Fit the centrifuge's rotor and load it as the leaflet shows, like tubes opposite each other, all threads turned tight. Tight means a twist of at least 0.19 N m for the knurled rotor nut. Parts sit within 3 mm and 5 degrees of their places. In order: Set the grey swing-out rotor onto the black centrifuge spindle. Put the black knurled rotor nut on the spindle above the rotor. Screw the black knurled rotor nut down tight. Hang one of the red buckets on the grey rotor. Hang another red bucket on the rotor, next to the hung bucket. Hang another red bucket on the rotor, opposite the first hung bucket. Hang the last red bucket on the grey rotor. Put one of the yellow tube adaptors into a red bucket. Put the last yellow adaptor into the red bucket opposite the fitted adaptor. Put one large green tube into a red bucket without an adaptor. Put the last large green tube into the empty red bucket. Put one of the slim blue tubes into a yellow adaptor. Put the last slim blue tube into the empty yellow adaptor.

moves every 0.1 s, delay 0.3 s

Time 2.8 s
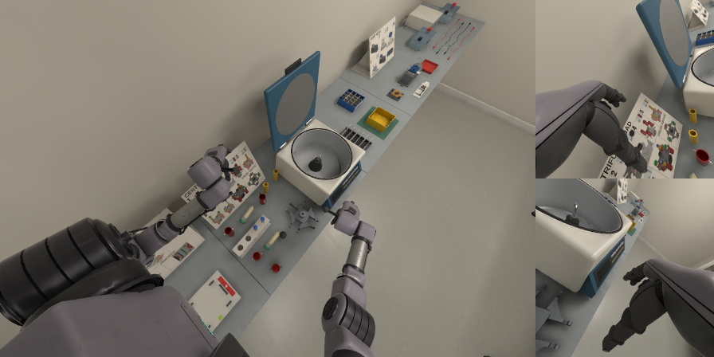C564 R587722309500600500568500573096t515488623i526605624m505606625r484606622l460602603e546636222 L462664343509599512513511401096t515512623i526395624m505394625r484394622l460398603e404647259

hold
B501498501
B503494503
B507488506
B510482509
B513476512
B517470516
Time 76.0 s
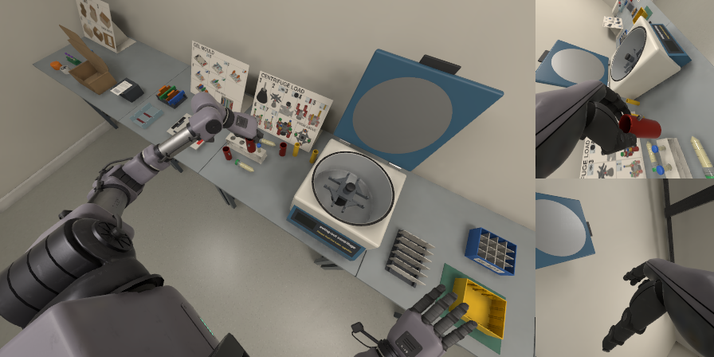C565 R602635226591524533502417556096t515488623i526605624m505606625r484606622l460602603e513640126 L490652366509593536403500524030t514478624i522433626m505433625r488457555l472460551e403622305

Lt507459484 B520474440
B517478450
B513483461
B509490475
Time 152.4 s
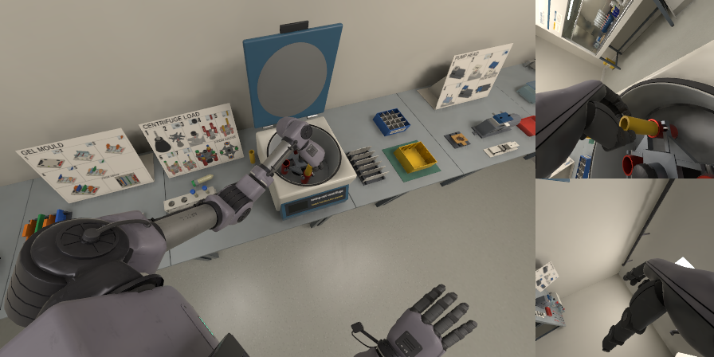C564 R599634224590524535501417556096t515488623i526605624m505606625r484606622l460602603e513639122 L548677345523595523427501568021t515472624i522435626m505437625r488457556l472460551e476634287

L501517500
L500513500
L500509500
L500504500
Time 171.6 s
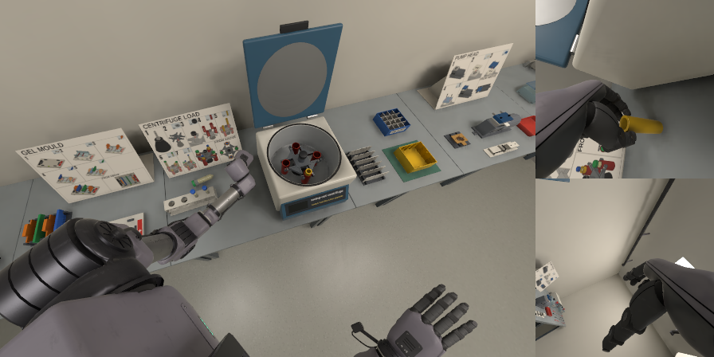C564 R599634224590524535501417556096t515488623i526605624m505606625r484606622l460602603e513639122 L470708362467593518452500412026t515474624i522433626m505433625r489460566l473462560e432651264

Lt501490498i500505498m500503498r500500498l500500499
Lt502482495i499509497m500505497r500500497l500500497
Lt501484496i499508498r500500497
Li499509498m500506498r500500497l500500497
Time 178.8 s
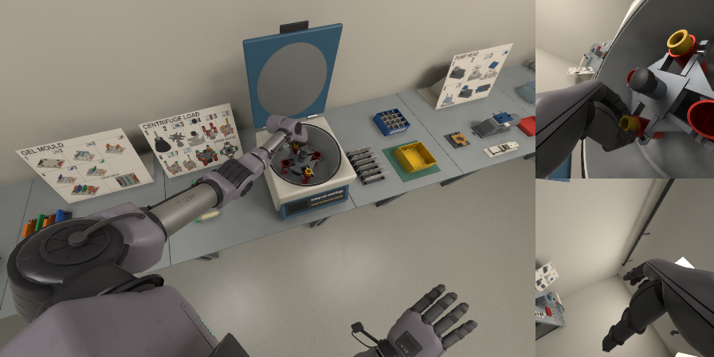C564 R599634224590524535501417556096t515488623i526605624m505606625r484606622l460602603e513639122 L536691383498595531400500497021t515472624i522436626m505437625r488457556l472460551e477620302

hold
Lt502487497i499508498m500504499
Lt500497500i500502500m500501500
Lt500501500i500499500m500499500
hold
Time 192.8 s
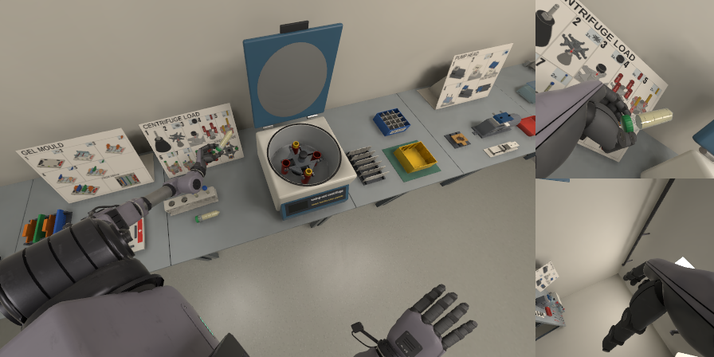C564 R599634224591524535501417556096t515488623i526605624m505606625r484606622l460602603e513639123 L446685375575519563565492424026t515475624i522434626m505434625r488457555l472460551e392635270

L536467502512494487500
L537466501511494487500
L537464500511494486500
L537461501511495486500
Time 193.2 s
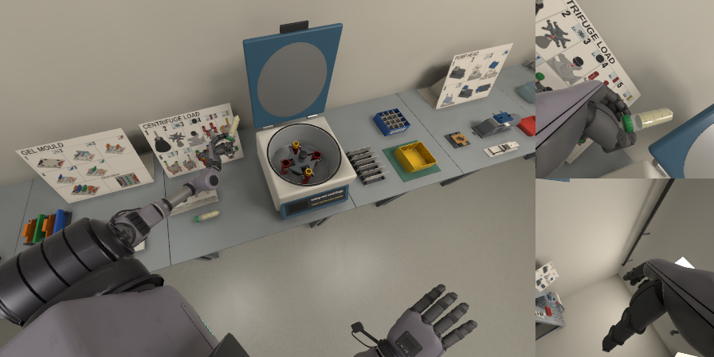C564 R599634224591524535501417556096t515488623i526605624m505606625r484606622l460602603e513639123 L462670378571492570570491429026t515475624i522434626m505434625r488457555l472460551e405643269

L535461501510496487500
L532459503508496487500
L532457504507497487500
L530456505507498485500
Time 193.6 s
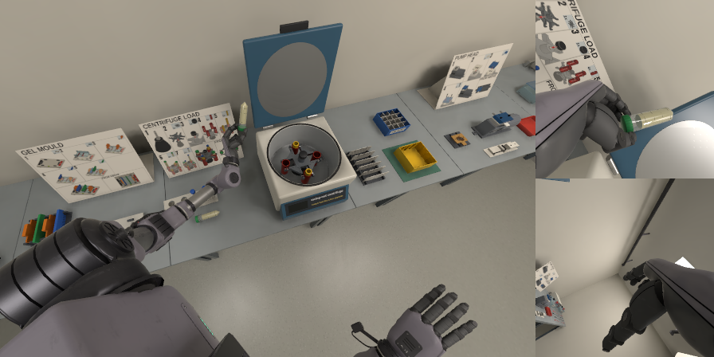C564 R599634224591524535501417556096t515488623i526605624m505606625r484606622l460602603e513640123 L477653378561468573573487433026t515475624i522434626m505434625r488457555l472460551e421648270

L527455507506499484500
L523455509504499483500
L520456511502500482500
L517459511501502482500
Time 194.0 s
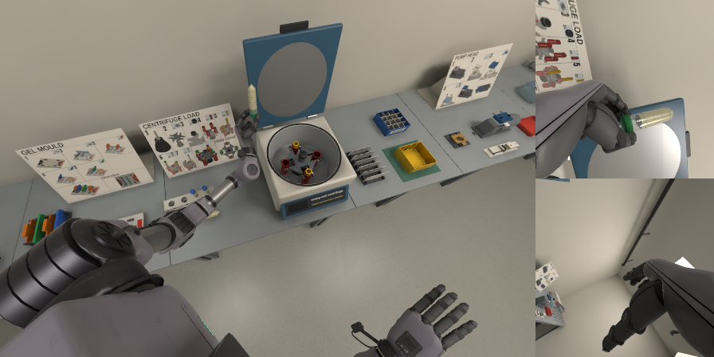C564 R599634224591524535501417556096t515488623i526605624m505606625r484606622l460602603e513640123 L488636380550451571573480435026t515475624i522434626m505434625r488457555l472460551e432649273

L513462512499503482500
L510467512498504482500
L509472512498504482500
L508473512498505482500
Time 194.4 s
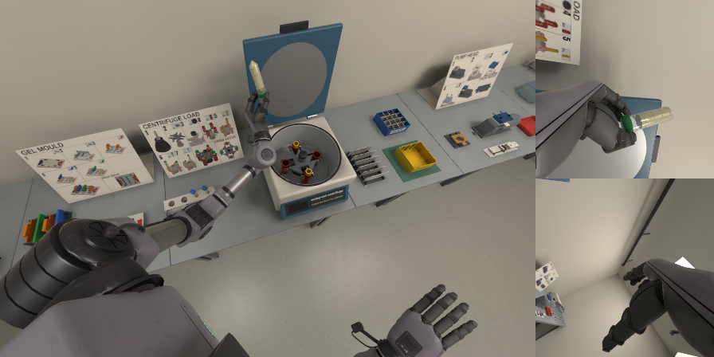C564 R599634224591524535500417556096t515488623i526605624m505606625r484606622l460602603e513639123 L497615385534436569564462433026t515475624i522434626m505433625r488457555l472460551e449646279

L507472512497506482500
L508473511497506483500t502483496i499510497m500507498
L509475509498506483500t502485496m500506498
L509475508498506483500t502486497i499509498
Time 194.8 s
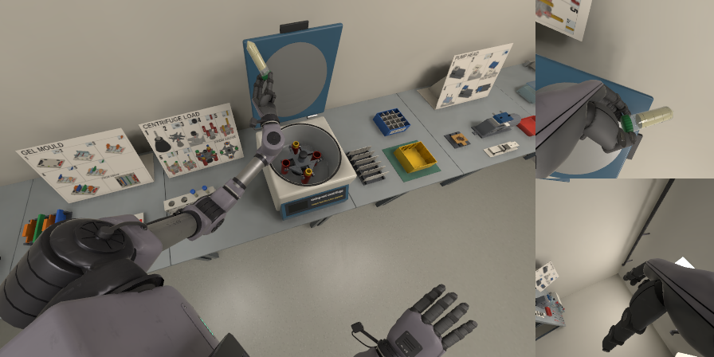C564 R599634224591524535500417556096t515488623i526605624m505606625r484606622l460602603e513639122 L500602390520431569546445431026t515475624i522434626m505433625r488457555l472460551e457643284

L508476508497507483500t501486497
L508479508497507483500
L508480507497507483500
L508482506496507484500
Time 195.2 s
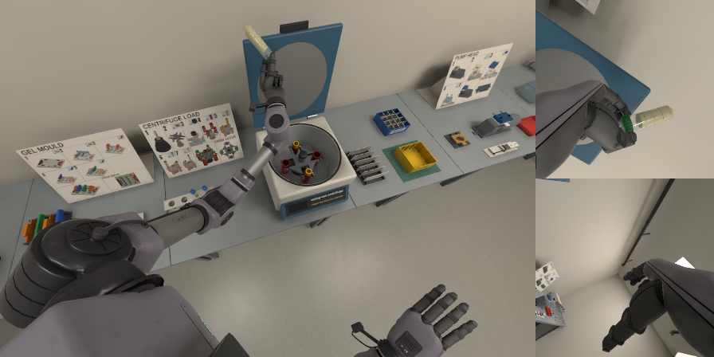C565 R599634224591524535500417556096t515488623i526605624m505606625r484606622l460602603e513639122 L504591394509429570524433430027t516476624i522434626m505433625r488457555l472460551e464639287

L508485505496507485500
L505491503498504490500
L502497501
hold
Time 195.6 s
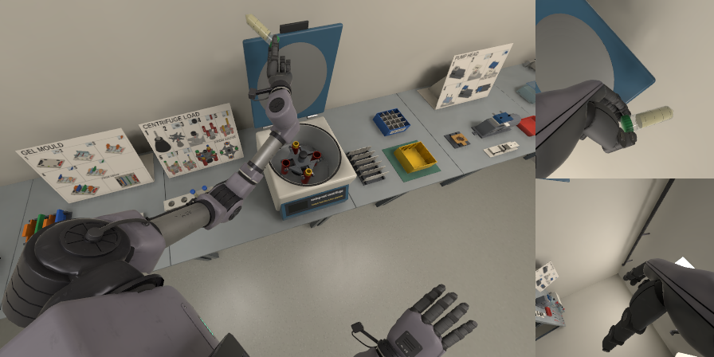C564 R599634224591524535501417556096t515488623i526605624m505606625r484606622l460602603e513639122 L507583397499432573499427432027t515476624i522434626m505433625r488457555l472460551e470634290

hold
L504494502498503494500
L508489504496507487500
L511486504495508484500t501484496
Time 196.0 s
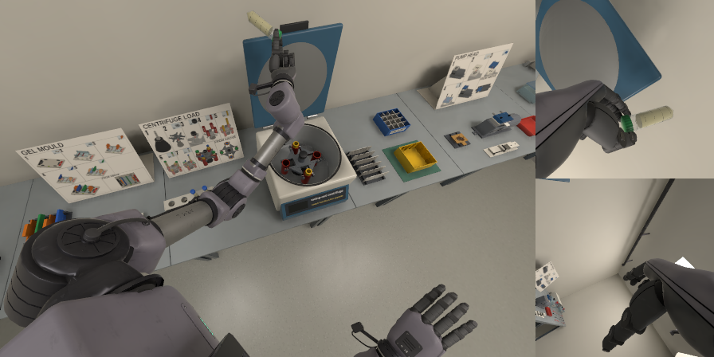C564 R599634224590524535501417556096t515488623i526605624m505606625r484606622l460602603e513639122 L508581398496433574493426433027t515476624i522434626m505433625r488457555l472460551e471634290

L511488503495508484500
L513489502495508484500t500485496
L514489502495508484500
L515488501495509484500
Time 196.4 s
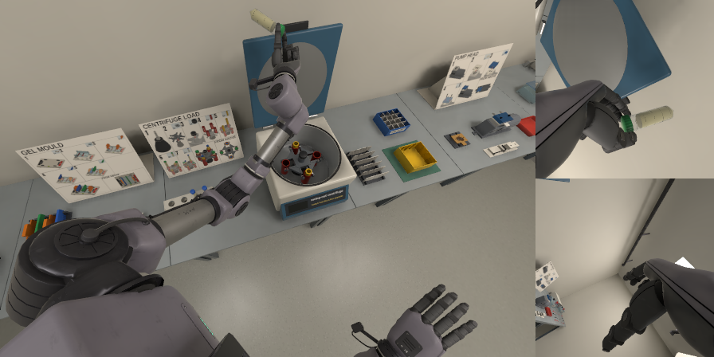C564 R599634224590524535500417556096t515488623i526605624m505606625r484606622l460602603e513639122 L510578399493437578477425438027t515476624i522434626m505433625r488457555l472460551e474631291

L515488500495509485500
L516488499495510485500
L518487499495510486500
L519485498495510486500
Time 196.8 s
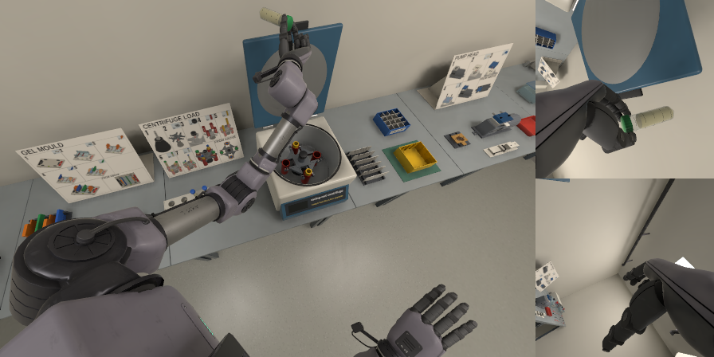C564 R599634224591524535501417556096t515488623i526605624m505606625r484606622l460602603e513639122 L517573400488447584448431449027t515476624i522434626m505433625r488457555l472460551e480626293

L519484496495510486500
L520484495496511486500
L521484494496512486500
L521488493494512487500
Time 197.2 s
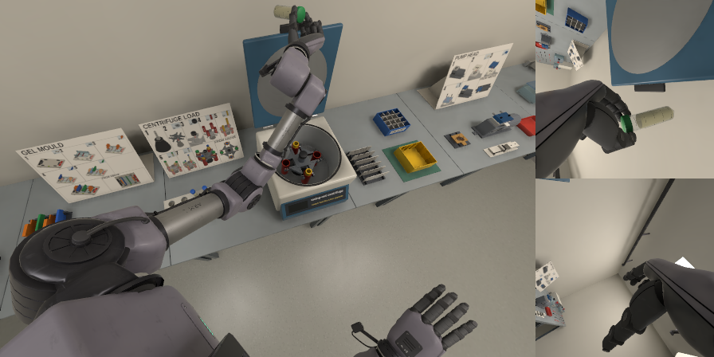C564 R599634224591524535501417556096t515488623i526605624m505606625r484606622l460602603e513639122 L525567399490456589428441463027t515476624i522434626m505433625r488457555l472460551e485622294

L522495493492512488500t502485497i499510497
L521505494490511489500t502486497i499509497
L521515495488510491500
L520526496487510494500
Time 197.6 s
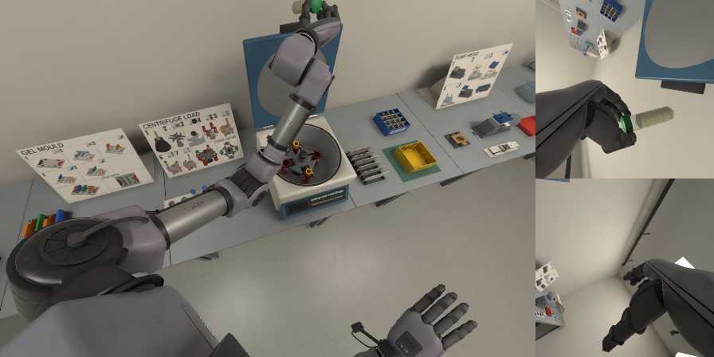C564 R599634224591524535501417556096t515488623i526605624m505606625r484606622l460602603e513639122 L534562397498465594412455481027t514476624i522434626m505433625r488457555l472460551e488619295

L518535497485510496500
L515543498484509498500
L513547499484508500500t501483496i499510498
L512549499484508502500t501481495i499511497m500507497
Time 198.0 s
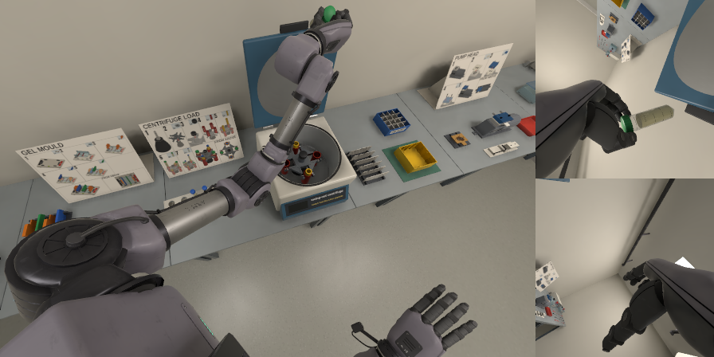C564 R599634224591524535501417556096t515488623i526605624m505606625r484606622l460602603e513639122 L544571395509482598406465502027t515476624i522434625m505434625r488457555l472460551e488619294

L511550498484508502500t501479494m500508497
L510549496485508502500i499512496
L509551494485507502500t502483496i499510497m500507498
L508550493485507502500t502481495i499511497m500508498
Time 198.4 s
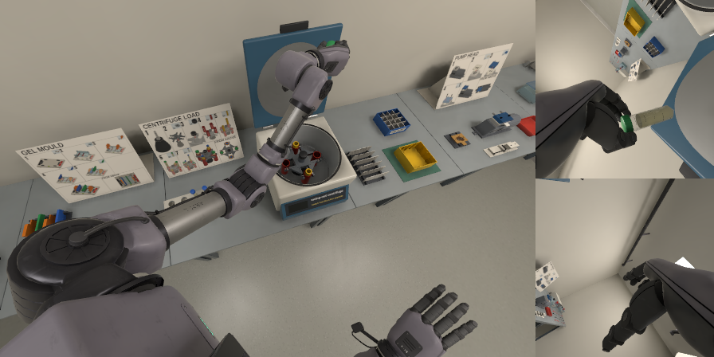C564 R599634224590524535501417556096t515488623i526605624m505606625r484606622l460602603e513639122 L550592394521506598408467522027t515476624i522434626m505434625r488457555l472460551e484622295

L508551491485508502500t502483496i499510497m500507498
L507550488486508502500t502480495i499511497m500508497
L506549486486508501500i499512497m500509497
L505549484485508500500t502483495i499510497m500507497
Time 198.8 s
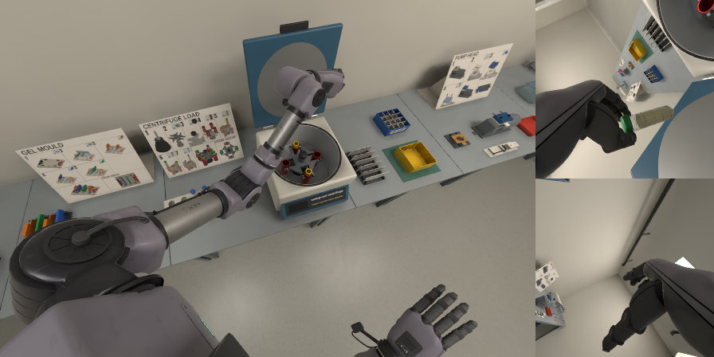C564 R599634224590524535501417556096t515488623i526605624m505606625r484606622l460602603e513639122 L554612391529525592411471536027t515476624i522434626m505433625r488457555l472460551e482624295

L504547483485508500500t501485496
L504547479484508500500t501486497i499509498m500506498
L505544476484508499500t501483496i499509497
L505541474486508499500t501481495i499510497m500507498
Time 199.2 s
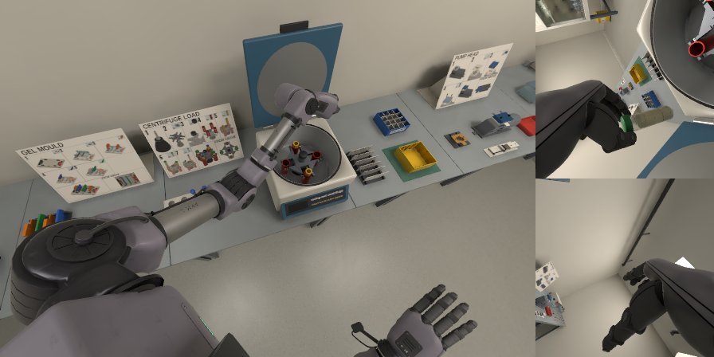C565 R599634224590524535501417556096t515488623i526605624m505606625r484606622l460602603e513639122 L557637384540546579418481553027t515476624i522434626m505434625r488457555l472460551e477627295

L505536476488507499500t502479494i499512496m500508497
L504530483491505499500t502482495i499510497m500507497
L502522491495503499500t502484497i499509498m500506498
L500511497t501485497m500505498
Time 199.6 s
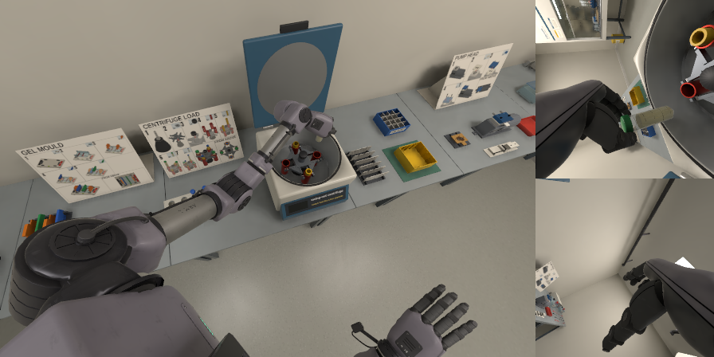C564 R599634224590524535501417556096t515488623i526605624m505606625r484606622l460602603e513639122 L559654375548560564424493564027t515476624i522434625m505434625r488457555l472460551e475629294

L500503499
L500500500
hold
hold
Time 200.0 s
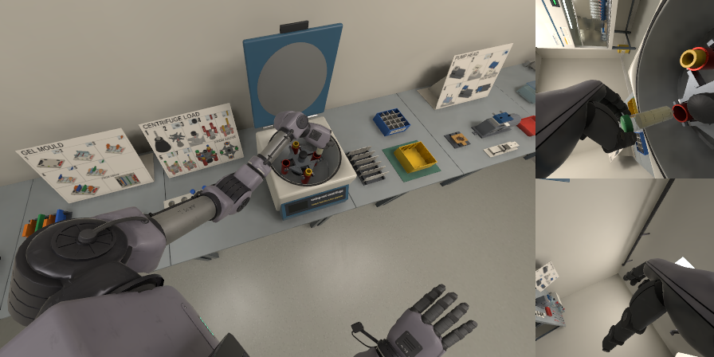C564 R599634224590524535501417556096t515488623i526605624m505606625r484606622l460602603e513639122 L560664369552565556427500568027t515476624i522434626m505433625r488457555l472460551e475630294

hold
L500501500
L501503501502500501500
L501504500503500502500
L501504500503500502500
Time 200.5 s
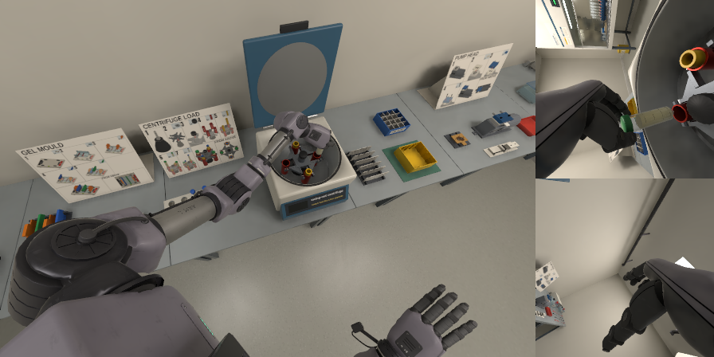C564 R599634224590524535501417556096t515488623i526605624m505606625r484606622l460602603e513639122 L560664369552565556427500568027t515476624i522434626m505433625r488457555l472460551e475630294

L501505500502500501500
L501506500
L500505500
L500505500
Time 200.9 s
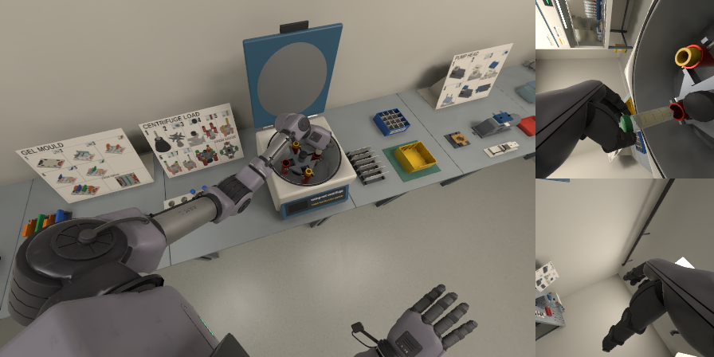C564 R599634224590524535501417556096t515488623i526605624m505606625r484606622l460602603e513639122 L561666369551564558427495568027t515476624i522434626m505433625r488457555l472460551e476630293

L500505500
hold
hold
hold
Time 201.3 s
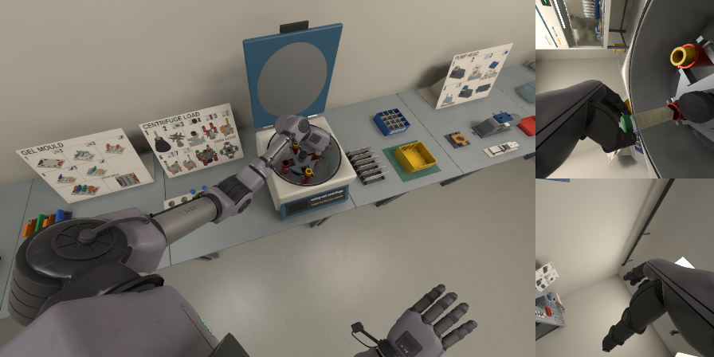C564 R599634224590524535501417556096t515488623i526605624m505606625r484606622l460602603e513639122 L561669369550563559427495568027t515476624i522434626m505433625r488457555l472460551e476630293

L500506500501500500500
L500513500
L499519499
L500521500
L500524500
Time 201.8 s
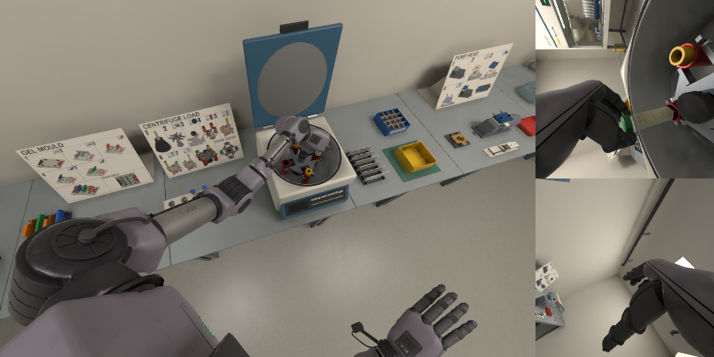C564 R599634224590524535501417556096t515488623i526605624m505606625r484606622l460602603e513639122 L561670369551563559427495568027t515476624i522434626m505433625r488457555l472460551e476630293

L500523500t502484496m500506498
L500521500t502485496
L500518500
L500513500t502484496
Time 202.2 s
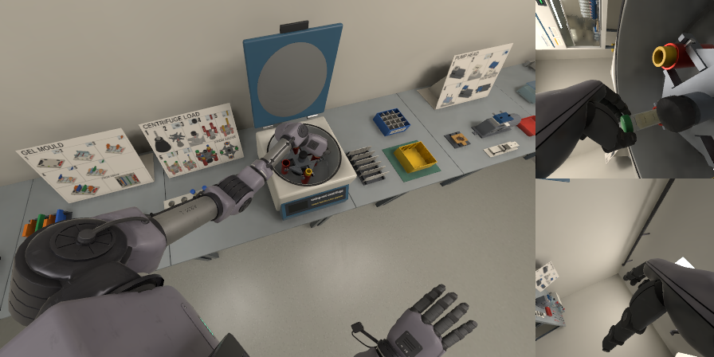C564 R599634224590524535501417556096t515488623i526605624m505606625r484606622l460602603e513639122 L561680369551563559427495568027t515476624i522434626m505433625r488457555l472460551e477628294

L499509500t501486496
L500505500
Lt501486497
hold
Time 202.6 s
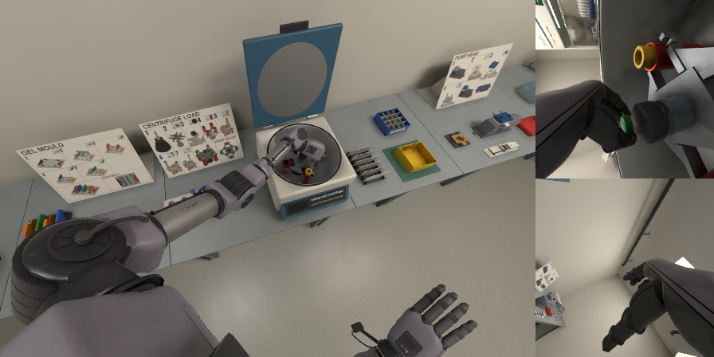C564 R599634224591524535501417556096t515488623i526605624m505606625r484606622l460602603e513639122 L561687369551563559427495568027t515476624i522434626m505433625r488457555l472460551e478626296

hold
Lt501489498i500507498m500504499
Lt500496499i500502499m500501499
Lt500500499i500499500m500499500
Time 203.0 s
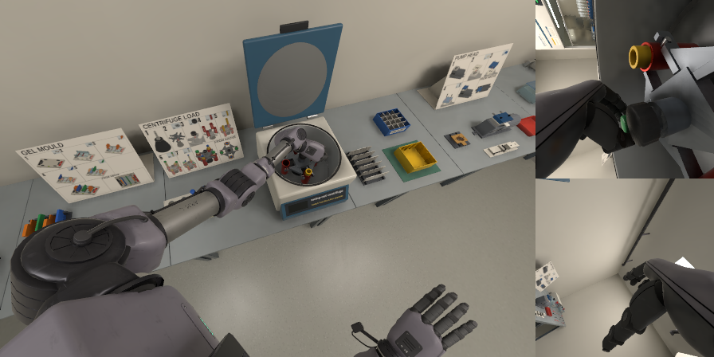C564 R599634224590524535501417556096t515488623i526605624m505606625r484606622l460602603e513639122 L561688369551563559427495568027t515476624i522434626m505433625r488457555l472460551e479625296

Lt500501500
Li500499500m500499500
Lt500501500i500499500m500499500
Lt500503500i500497500m500497500
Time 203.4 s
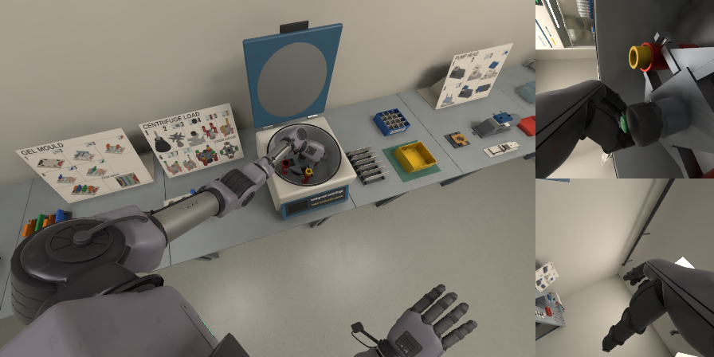C564 R599634224590524535501417556096t515488623i526605624m505606625r484606622l460602603e513639122 L561688369551563559427495568030t515477624i522433626m505432625r488457555l472460551e479625296

Lt500504500i500495500m500496500
Lt500503500r500501502l500501501
Lt500501500i500496500m500498500r500501505l500501504
Lt500498500m500499500r500503506l500501505
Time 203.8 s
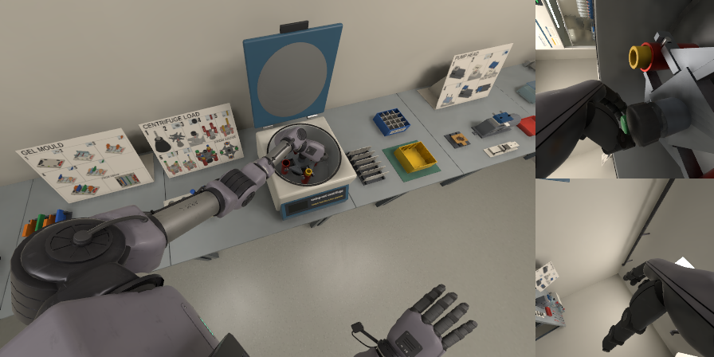C564 R599634224590524535501417556096t515488623i526605624m505606625r484606622l460602603e513639122 L561688369551563559427495568033t515479624i522431626m505431625r488457555l472460551e479625296

Li500500499r500502506l500501505
Lt500499500r500501505l500501504
Lr500500504l500501504
hold
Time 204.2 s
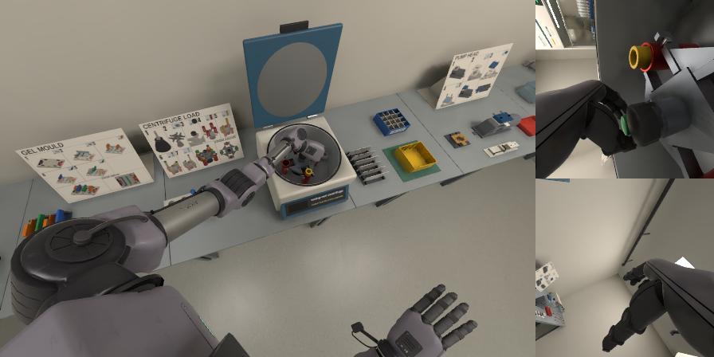C564 R599634224590524535501417556096t515488623i526605624m505606625r484606622l460602603e513639122 L561688369551563559427495568039t515480624i523426626m505427625r489460561l473461555e479625296

L500499500t500502500i500498500m500498500
L500492500
L499484500500499501500m500498500
L497478497497496502500t500503500i500497500m500497500
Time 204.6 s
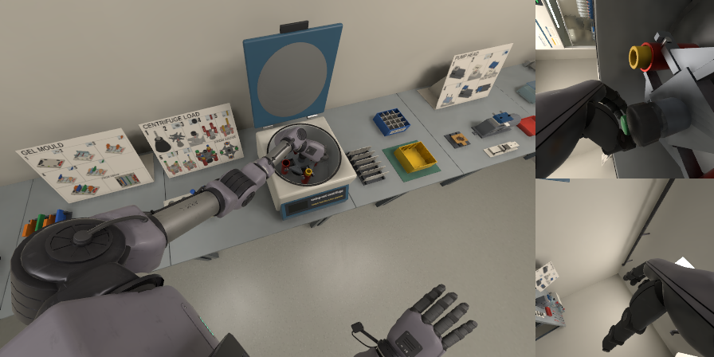C564 R599634224590524535501417556096t515488623i526605624m505606625r484606622l460602603e513639122 L561688369551563559427495568038t515480624i523427625m505427625r489460565l473462559e479625296

L495478493493492503500m500497500
L492483491491489504500
L490489491489487505500
L490493491488486505500
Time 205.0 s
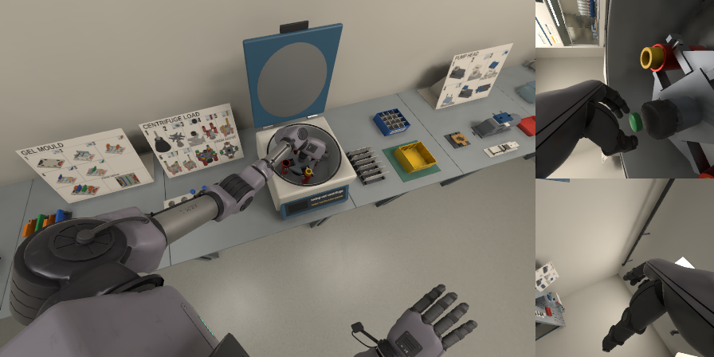C564 R599634224590524535501417556096t515488623i526605624m505606625r484606622l460602603e513639122 L560681368547566559424495565044t515483624i523424625m505424625r489460566l473462559e476631291

L490493491488486504500
L490494490488487504500
L489494490487487503500
L490494491487487502500
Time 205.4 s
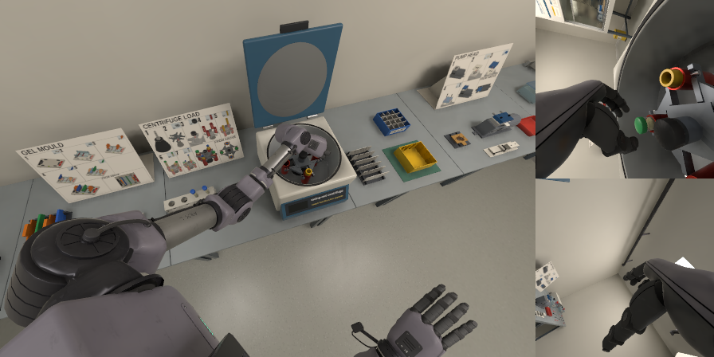C564 R599634224590524535501417556096t515488623i526605624m505606625r484606622l460602603e513639122 L556677365533576556415498553046t515484624i523423625m505422625r489460566l473462559e476634287

L489494491487487502500
L489494491487488502500
L489494491487488501500
L488494491487487500500
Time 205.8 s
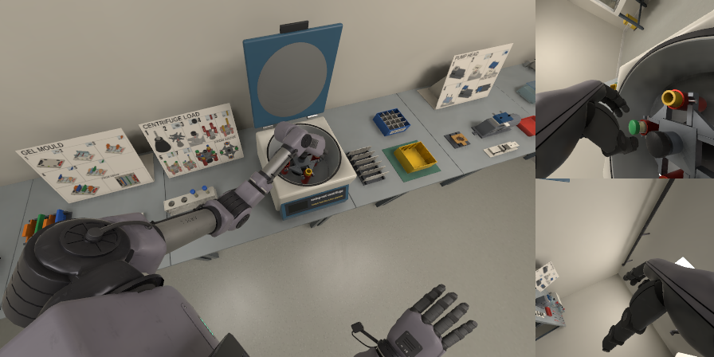C564 R599634224590524535501417556096t515488623i526605624m505606625r484606622l460602603e513639122 L550674360518588544405503532046t515484624i523423625m505422625r489460566l473462559e474637283

L488494491486487499500
L488494491487488498500
L489495492488489498500
L491496493490491498500
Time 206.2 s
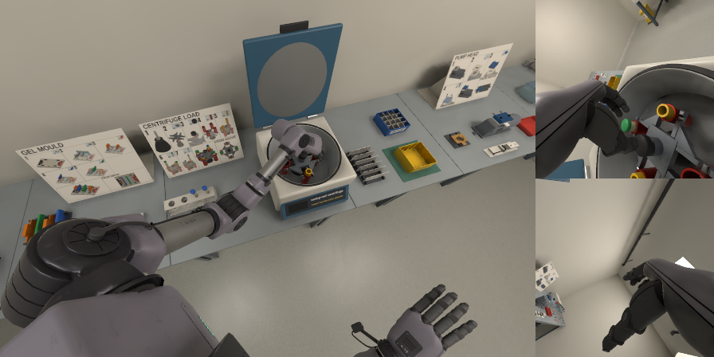C564 R599634224590524535501417556096t515488623i526605624m505606625r484606622l460602603e513639122 L545672355510595528401507513046t515484624i523423625m505422625r489460566l473462559e471639282

L493497495492493499500
hold
hold
L500500500
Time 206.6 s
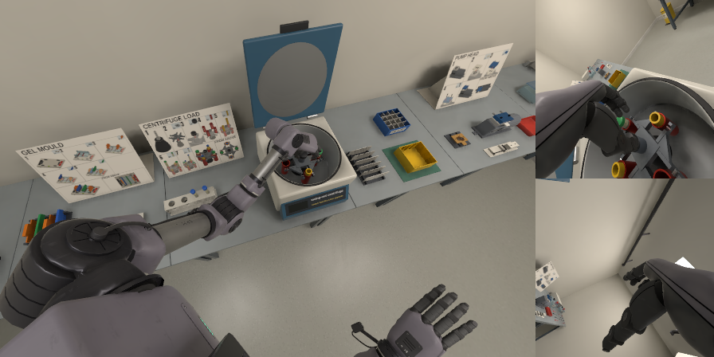C564 R599634224590524535501417556096t515488623i526605624m505606625r484606622l460602603e513639122 L540670351510599514401511496046t515484624i523423625m505422625r489460566l473462559e468641281

hold
hold
B500499505
B499498513
B499496523
